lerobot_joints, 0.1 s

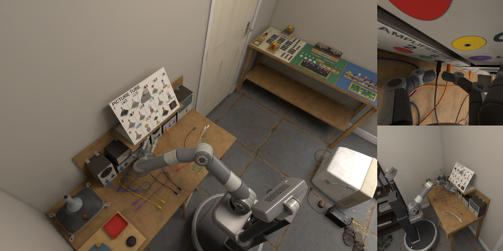R joints -5 48 32 82 -108 86 116, 775 118 50, 52 -58 -63, 8 -70 71, 12, tips 0 -22 160, 30 130 152, 0 13 160, -30 124 157. Torso joints 532. Camera 116 593 1460, 33 -49 -81, -77 -63 7
{"j1.pos": -5.1, "j2.pos": 47.8, "j3.pos": 32.3, "j4.pos": 82.5, "j5.pos": -107.7, "j6.pos": 85.6, "j7.pos": 116.2, "grip.pos": 8, "thumb_x.pos": 0.0, "thumb_y.pos": -22.1, "thumb_z.pos": 159.7, "index_x.pos": 30.3, "index_y.pos": 129.6, "index_z.pos": 152.2, "middle_x.pos": 0.0, "middle_y.pos": 13.3, "middle_z.pos": 160.3, "ring_x.pos": -30.3, "ring_y.pos": 124.4, "ring_z.pos": 157.3, "t1.pos": 532.3}

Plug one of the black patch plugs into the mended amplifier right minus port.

{"j1.pos": -6.2, "j2.pos": 45.5, "j3.pos": 32.8, "j4.pos": 84.6, "j5.pos": -106.5, "j6.pos": 87.3, "j7.pos": 115.6, "grip.pos": 16, "thumb_x.pos": 0.0, "thumb_y.pos": -25.9, "thumb_z.pos": 158.9, "index_x.pos": 30.3, "index_y.pos": 124.6, "index_z.pos": 157.2, "middle_x.pos": 0.0, "middle_y.pos": 22.0, "middle_z.pos": 160.2, "ring_x.pos": -30.3, "ring_y.pos": 124.8, "ring_z.pos": 157.0, "t1.pos": 532.3}
